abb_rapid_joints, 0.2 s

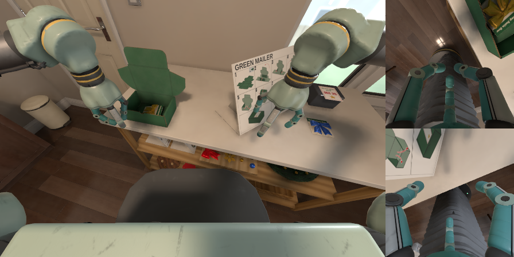R joints 116 56 -100 124 -108 112 11, 389 -258 158, 0 0 -100, -94 -34 0, 109, tips 0 -63 147, 54 32 146, -54 31 147. L joints 110 54 -91 124 -112 118 11, 390 244 162, 0 1 -100, 94 -34 -1, 21, tips 0 19 147, 16 -9 146, -16 -9 146. Torso joints 278. Base. Head 0 52. Camera 103 -3 487, 62 0 -79, 0 -100 0
T_ROB_R: MoveAbsJ [116.1,55.7,-99.8,124.1,-108.0,111.7,11.3], vmax, fine, tool0;
T_ROB_R: g_MoveTo 109.4;
T_ROB_R: Set_thumb [0.0,-63.0,146.6];
T_ROB_R: Set_index [54.2,31.7,146.2];
T_ROB_R: Set_middle [-54.2,31.0,146.8];
T_ROB_L: MoveAbsJ [109.9,54.2,-91.5,123.6,-112.1,118.0,10.5], vmax, fine, tool0;
T_ROB_L: g_MoveTo 21.4;
T_ROB_L: Set_thumb [0.0,18.8,146.6];
T_ROB_L: Set_index [16.1,-9.3,146.5];
T_ROB_L: Set_middle [-16.3,-9.0,146.3];
Set_torso [278.2];
Set_base [0.0,0.0,0.0];
Set_head [-0.1,51.6];

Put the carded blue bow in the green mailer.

T_ROB_R: MoveAbsJ [115.9,53.7,-99.5,123.7,-107.8,111.8,12.6], vmax, fine, tool0;
T_ROB_R: Set_thumb [0.0,-63.1,146.6];
T_ROB_R: Set_index [54.6,31.9,146.7];
T_ROB_R: Set_middle [-53.9,31.2,146.7];
T_ROB_L: MoveAbsJ [109.7,55.7,-92.0,123.1,-112.3,117.6,8.7], vmax, fine, tool0;
T_ROB_L: g_MoveTo 21.3;
T_ROB_L: Set_thumb [0.0,18.9,146.6];
T_ROB_L: Set_index [16.5,-9.2,146.2];
T_ROB_L: Set_middle [-16.6,-9.2,146.5];
Set_base [-7.7,-24.5,-3.0];
